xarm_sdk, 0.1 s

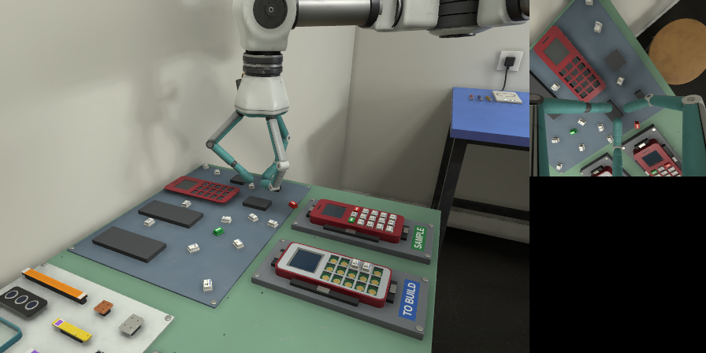R 547 67 814, 1 4 -100, -69 -72 -3, 21, tips 0 -17 168, 15 8 167, -15 8 167. Base. Camera 117 402 1105, 70 -57 -43, -63 -78 -1
arm.set_servo_cartesian([547.2, 67.0, 814.3, -178.3, 1.2, -43.5])
arm.set_gripper_position(102)
arm.move_thumb(0.0, -17.0, 167.6)
arm.move_index(14.6, 8.5, 167.5)
arm.move_middle(-14.7, 8.0, 167.5)
base.move(0.0, 0.0, 0.0)

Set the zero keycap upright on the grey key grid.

arm.set_servo_cartesian([592.6, 58.0, 803.1, -179.8, -0.2, -38.0])
arm.set_gripper_position(103)
arm.move_thumb(0.0, -16.6, 167.5)
arm.move_index(14.4, 7.9, 167.7)
arm.move_middle(-14.8, 8.1, 167.4)
base.move(0.1, -0.1, 0.0)
